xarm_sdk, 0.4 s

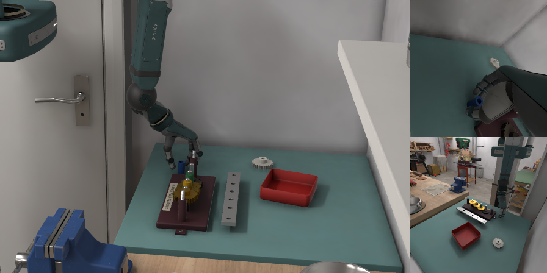R 450 211 27, 0 0 -100, 89 45 0, 28, tips 15 24 124, 22 66 125, 4 68 125. Camera 639 -1455 775, -7 93 -37, 100 9 3
arm.set_servo_cartesian([449.5, 211.1, 26.8, -180.0, 0.0, 116.5])
arm.set_gripper_position(250)
arm.move_thumb(15.4, 24.0, 124.2)
arm.move_index(21.8, 66.4, 124.9)
arm.move_middle(3.6, 68.0, 125.3)

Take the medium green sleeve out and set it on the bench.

arm.set_servo_cartesian([449.6, 211.3, 30.2, -180.0, 0.0, 116.5])
arm.set_gripper_position(288)
arm.move_thumb(15.4, 23.1, 124.1)
arm.move_index(21.7, 70.1, 124.8)
arm.move_middle(3.7, 71.0, 125.3)
